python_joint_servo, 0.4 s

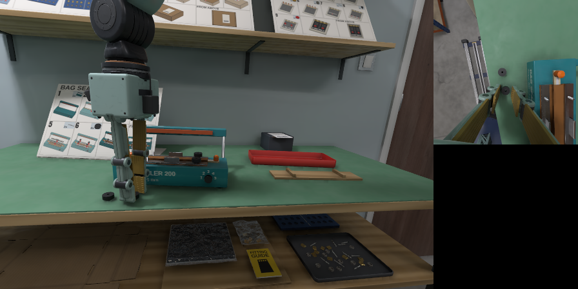R joints 29 38 110 0 33 -11, 665 -349 31, 0 0 -100, -32 -95 0, 33. Torso joints 25. Base. Camera 540 101 237, -14 -96 -23, -99 13 4
arm.servo_j([0.503, 0.657, 1.914, 0.005, 0.569, -0.184])
arm.gripper.move(0.033)
torso.move(0.025)
base.move(0.000, 0.000, 0.000)

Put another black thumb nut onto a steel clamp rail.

arm.gripper.move(0.017)
